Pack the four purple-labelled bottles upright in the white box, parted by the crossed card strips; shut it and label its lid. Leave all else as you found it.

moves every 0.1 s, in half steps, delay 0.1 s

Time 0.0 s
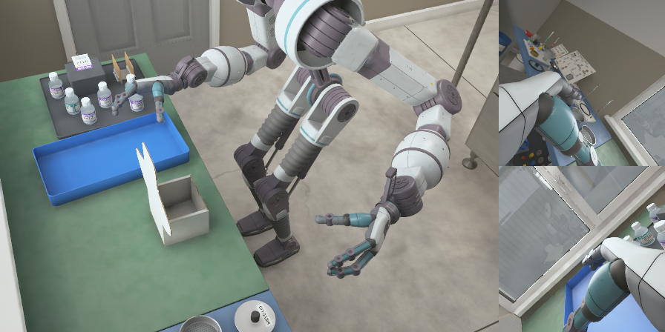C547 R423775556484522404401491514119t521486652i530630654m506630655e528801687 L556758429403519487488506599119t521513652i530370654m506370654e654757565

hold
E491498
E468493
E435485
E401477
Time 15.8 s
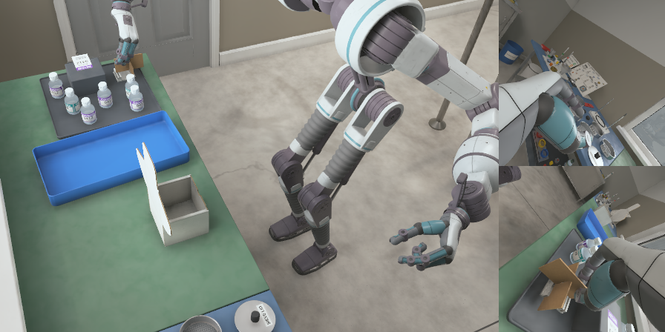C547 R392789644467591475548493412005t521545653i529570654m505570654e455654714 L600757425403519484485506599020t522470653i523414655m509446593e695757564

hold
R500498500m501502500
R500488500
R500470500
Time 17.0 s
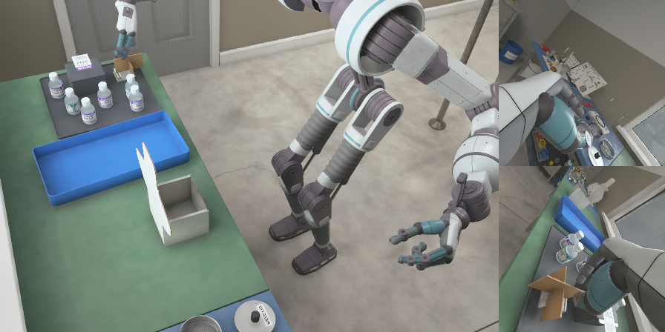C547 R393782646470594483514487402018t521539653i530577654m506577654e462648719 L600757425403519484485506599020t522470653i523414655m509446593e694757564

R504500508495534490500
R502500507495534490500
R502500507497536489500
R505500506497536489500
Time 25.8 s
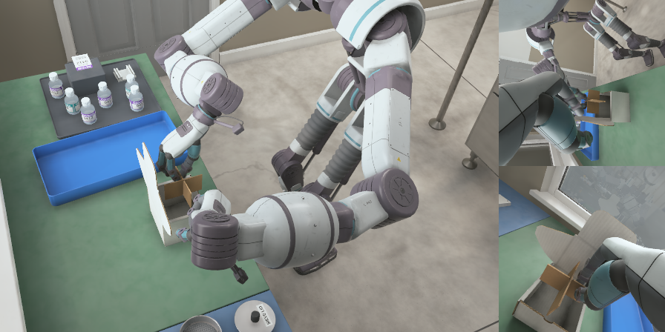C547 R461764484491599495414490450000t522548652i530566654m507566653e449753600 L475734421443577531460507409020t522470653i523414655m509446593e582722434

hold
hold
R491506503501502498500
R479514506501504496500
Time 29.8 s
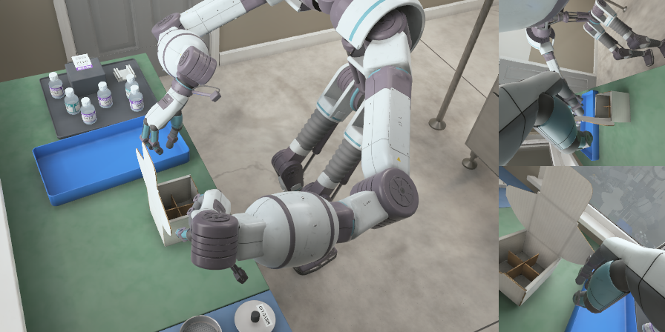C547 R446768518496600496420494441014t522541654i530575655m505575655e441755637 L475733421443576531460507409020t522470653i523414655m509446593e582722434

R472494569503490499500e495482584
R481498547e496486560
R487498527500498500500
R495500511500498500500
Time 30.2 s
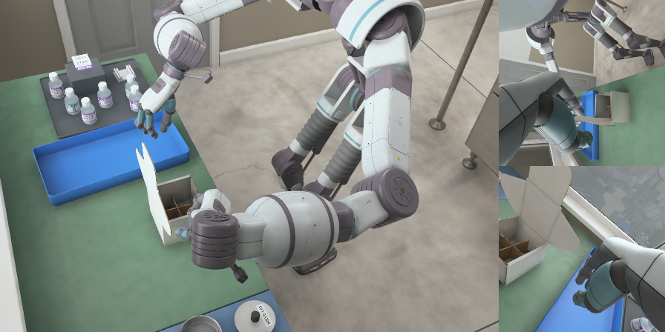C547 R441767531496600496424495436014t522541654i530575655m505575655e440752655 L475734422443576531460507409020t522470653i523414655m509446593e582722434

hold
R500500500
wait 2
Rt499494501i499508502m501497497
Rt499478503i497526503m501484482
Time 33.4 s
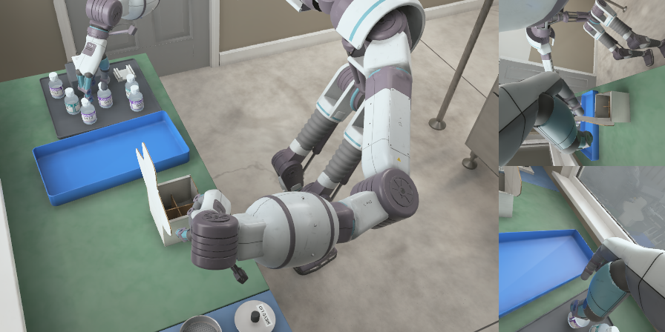C547 R385769574500600499457499410027t521525653i522590654m509554592e445730698 L475734421443576531460507409020t522470653i523414655m509446593e582722434

R454510534502490501500t500500501i500499500m500500501e497490503
R473508521500494500500t500501500
R489502509t499500500m500500501
Rt500501500
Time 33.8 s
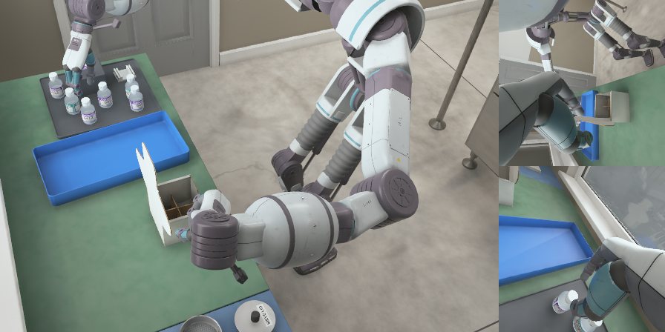C547 R375771582500600500465500406026t521525653i522589654m509554593e445729699 L475734421443576531460507409020t522470653i523414655m509446593e582722434

hold
hold
R497520497
R495538496
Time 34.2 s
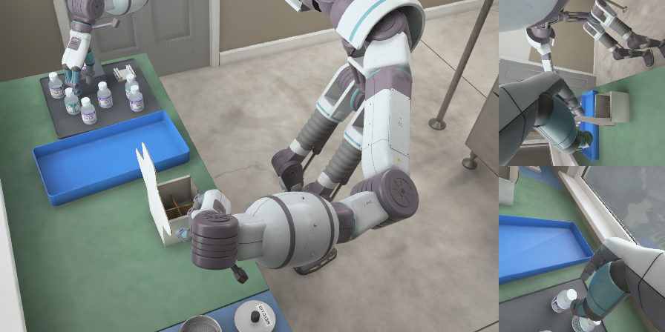C547 R375771583500600500465500406025t521526653i522590654m509554593e445729699 L475734421443576531460507409020t522470653i523414655m509446593e582722434

R497544495
R497538497
R498536499
R498530499t500502500i500499500
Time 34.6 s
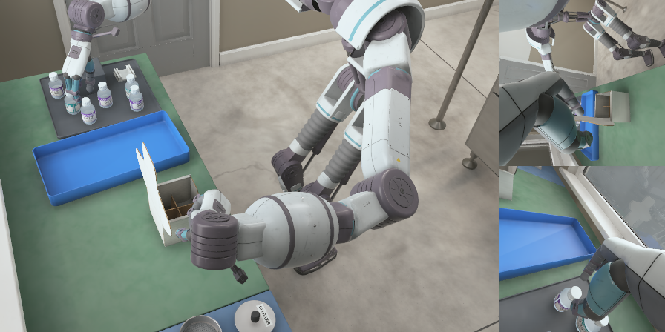C547 R374780582500600500465500406025t521526653i522590654m509554593e445732698 L475734421443576531460507409020t522470653i523414655m509446593e582722434

R501524498t500505500i500496500
R501518498t500508500i501492500
R500510500t500510500i501490500
Rt500511500i501489500
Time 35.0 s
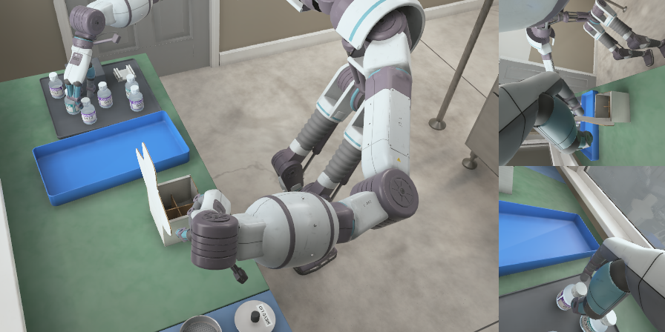C547 R374785581500600500465500406019t521531653i522586655m509554593e446734697 L475734421443576531460507409020t522470653i523414655m509446593e582722434

Rt500501500i500498500
Rt501505498i501495498m500500497
Rt501511496i501490496m500499496
Rt502513496i502489496m500499496
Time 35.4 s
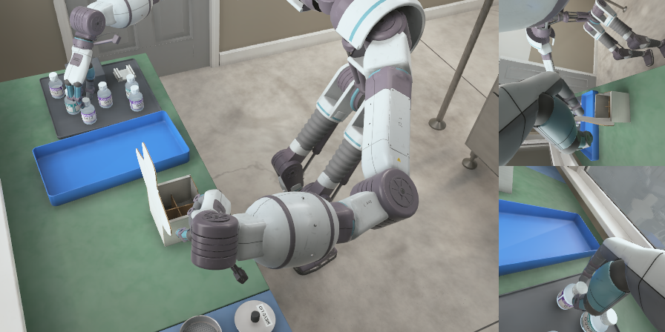C547 R374785582500600500465500406011t521536653i523580655m509554592e446734697 L475734421443576531460507409020t522470653i523414655m509446593e582722434

R500496500t501513497i502488497m500500496
R502474501m500500496
R503448499m500500496
R506420495m500500496
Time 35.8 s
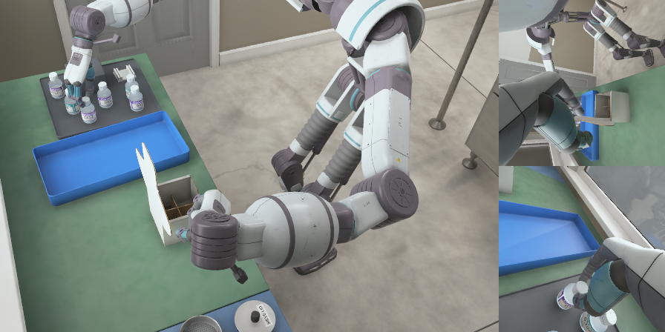C547 R374783582500600500465500406009t521537653i524580654m509554587e446734698 L475734421443576531460507409020t522470653i523414655m509446593e582722434

R509402492e484464497
R512398489t502512497m500500496e483462495
R519408485e484470491
R537436469e488484486
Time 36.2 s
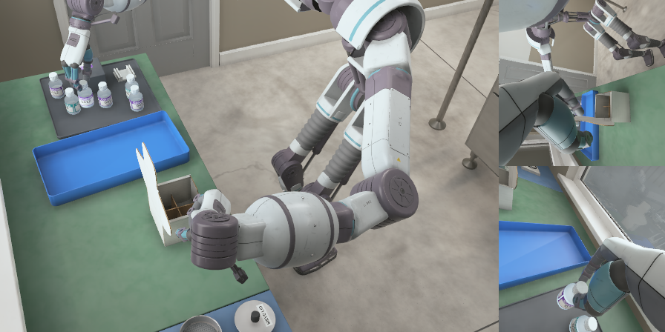C547 R375764580499600500465499406009t521537653i524580654m509554582e443727698 L475734421443576531460507409020t522470653i523414655m509446593e582722434

R555462452m500501498e488494479
R569484438
R578496432
R581498429
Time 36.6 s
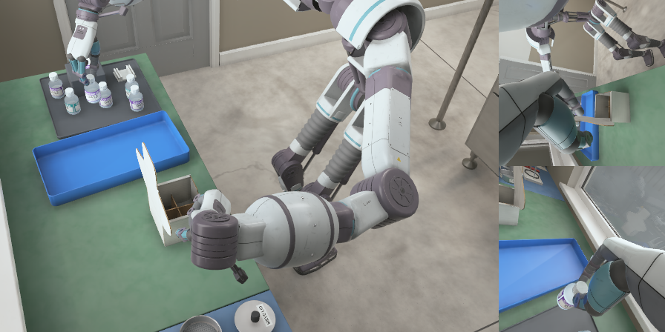C547 R386754570500600500465500406010t521537653i524580654m509555579e441726694 L475734421443576531460507409020t522470653i523414655m509446593e582722434

R580500431
R580500431
R581500429e484514449
R581500429
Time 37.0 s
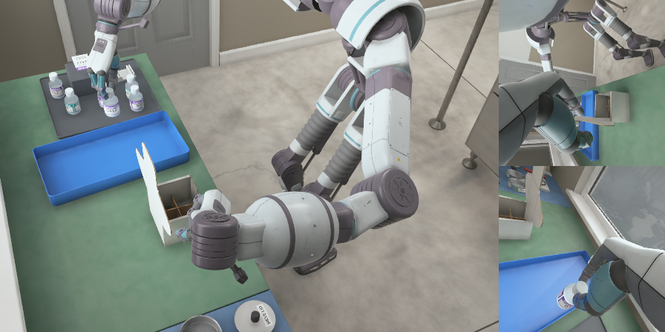C547 R404754555500600500465500406010t521537653i524580654m509555579e438730685 L475734421443576531460507409020t522470653i523414655m509446593e582722434

R582500431
R580500431
R581500429
R581498429
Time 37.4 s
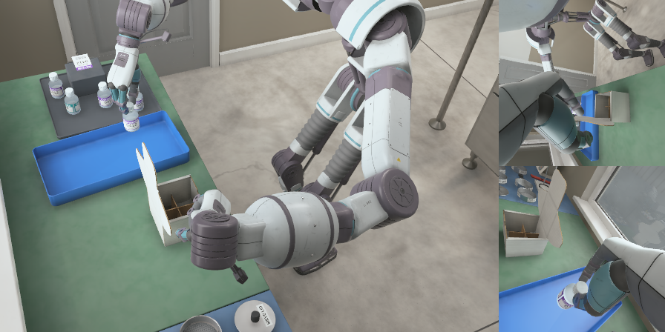C547 R421754539500600500465500406010t521537653i524579654m509555579e435734672 L475734421443576531460507409020t522470653i523414655m509446593e582722434

R579498428e489512419
R577502427e491510415
R576502425e494512410
R570502421
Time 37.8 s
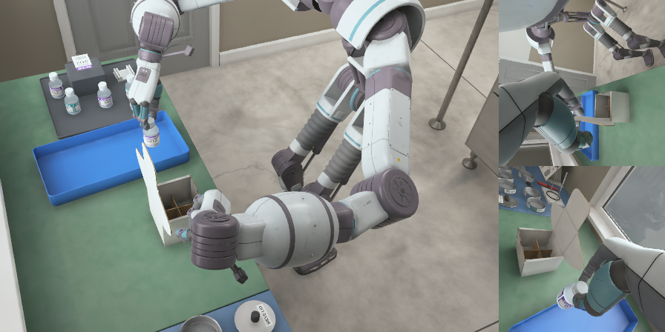C547 R438754523500600500465500406010t521537653i524579654m509555579e433737655 L475734421443576531460507409020t522470653i523414655m509446593e582722434

R567504418
R562506415
R558506413
R551504422
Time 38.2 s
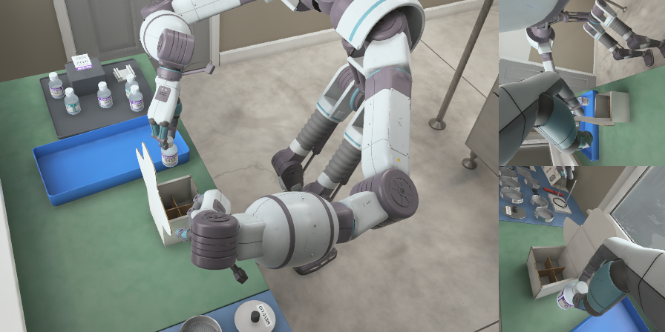C547 R453755505500600500465500406010t521537653i524579654m509555579e433740633 L475734421443577531460507409020t522470653i523414655m509446593e582722434

R543504434t503512497m500501500e512498426
R529502453500500500500
R519502472
R508502488
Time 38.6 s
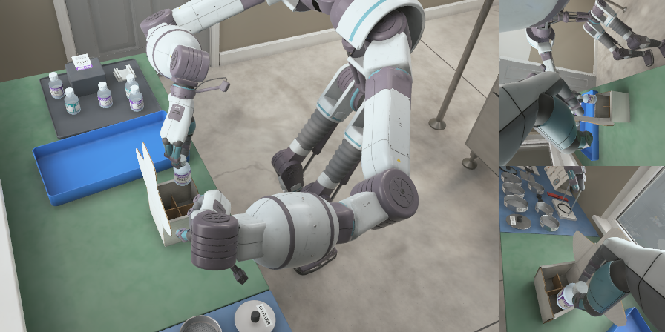C547 R462756491500600501465501406010t522537653i524579654m509556579e436740617 L475734421443576531460507409020t522470653i523414655m509446593e582722434

hold
hold
hold
R498510499
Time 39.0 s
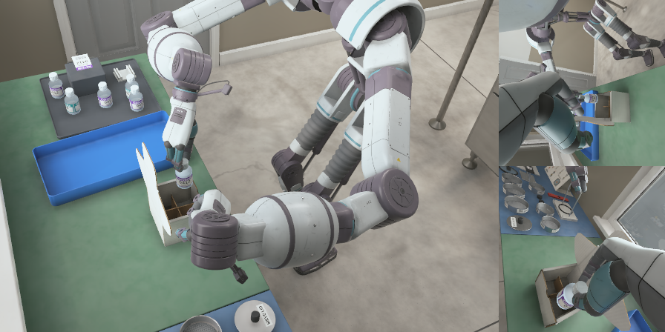C547 R463757489500600500465500406010t522537653i524579654m509556579e437741615 L475734421443576531460507409020t522470653i523414655m509446593e582722434

R498522499498500499500
R497540501
R499554502
R500560500
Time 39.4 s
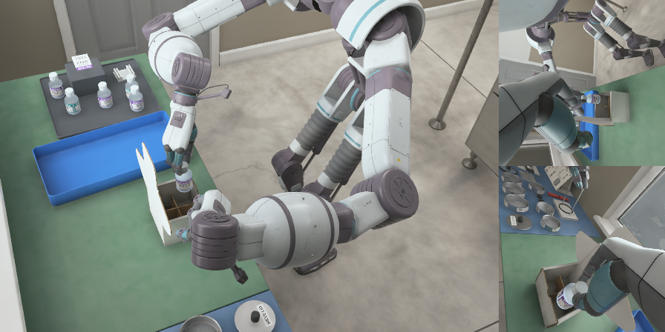C547 R463761489501600499465500406010t522537653i524579654m509556579e438744617 L475734421443576531460507409020t522470653i523414655m509446593e582722434

R500560500
R499556497e509520511
R497554495
R497548495
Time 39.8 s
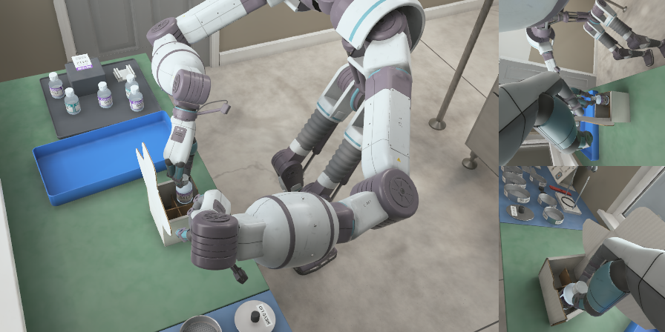C547 R463774489501600500465500406010t522537653i524579654m509556579e440750620 L475734421443576531460507409020t522470653i523414655m509446593e582722434

R499544496
R501534498
R501524498t501509498i501491498
R501512498t500503499i500497499
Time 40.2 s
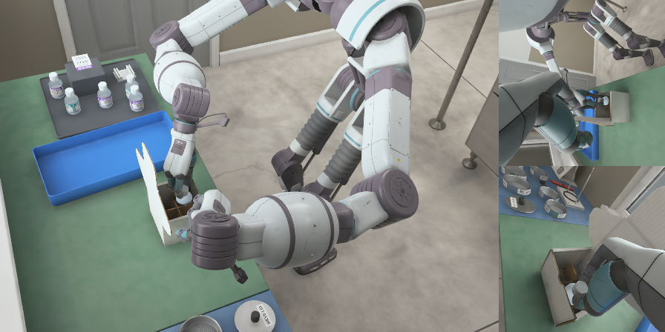C547 R463784488501600500465500406010t522537653i524579654m509556579e442754621 L475734421443576531460507409020t522470653i523414655m509446593e582722434

R500508500t500499500i500501500
hold
Rt500499500
Ri500501500
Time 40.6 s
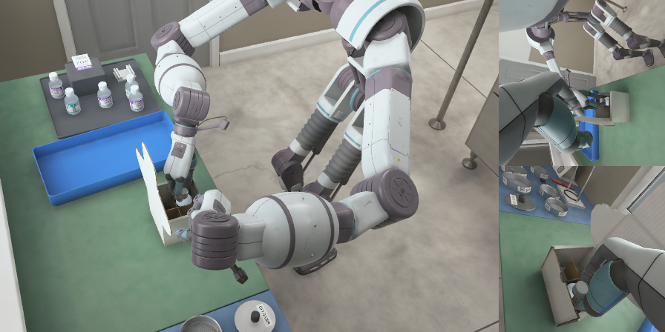C547 R463786488500600499465500406013t522536653i523581654m509556579e443755621 L475734421443576531460507409020t522470653i523414655m509446593e582722434

Rt500499500
hold
hold
R500498500i500499500
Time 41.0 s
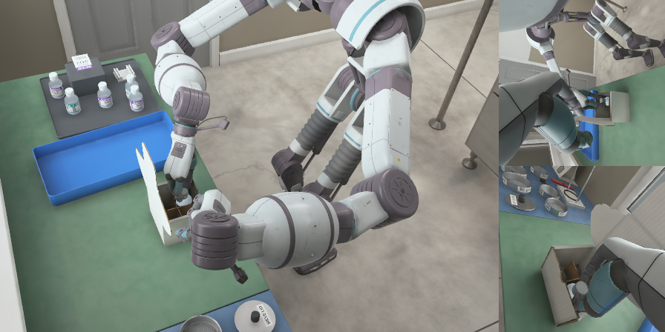C547 R463786488500600499465500406014t522535653i523582654m509556579e443755621 L475734421443576531460507409020t522470653i523414655m509446593e582722434

R500492500
R500466500
R499440504t500499500i500501500
R490434524t500495500i499505500m500499503e479466512
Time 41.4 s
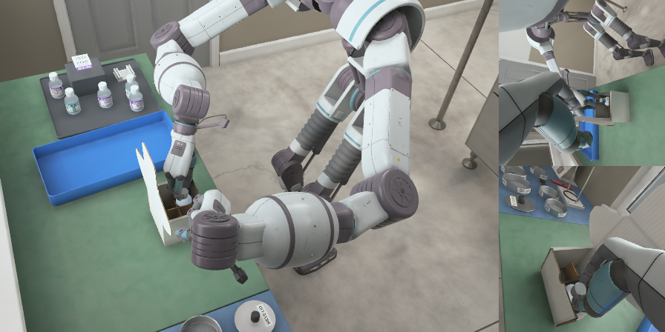C547 R462783488501600499465500406014t522534653i523581655m509556579e442754621 L475734421443576531460507409020t522470653i523414655m509446593e582722434

R477446547499502497500t500492500i499507500m500499507e476470543
R464464575498504493500i499506500m500500507
R456482595497504491500m500500508
R450488602497504491500m500500507
